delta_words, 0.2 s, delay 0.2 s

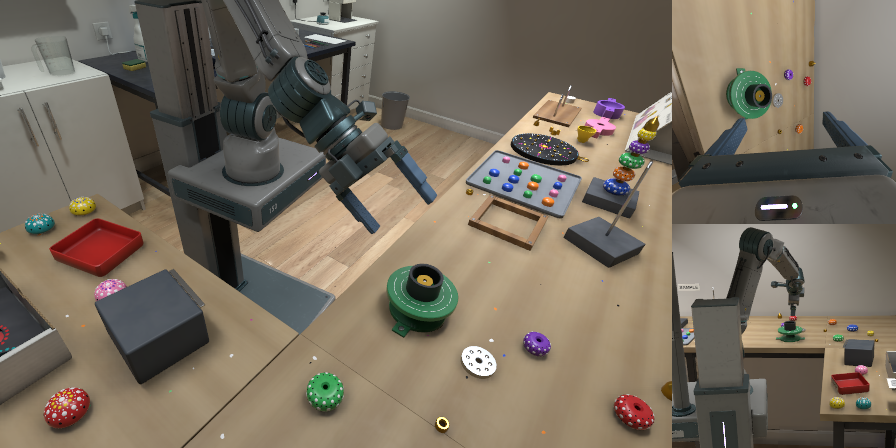R 111 327 474, 68 64 -35, 53 -76 -37, 110. Camera 525, 3 60 80, 100 -6 0

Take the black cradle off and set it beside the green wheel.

R right 28 down 44 near 16 tipaway 44 cw 17 tipright 9
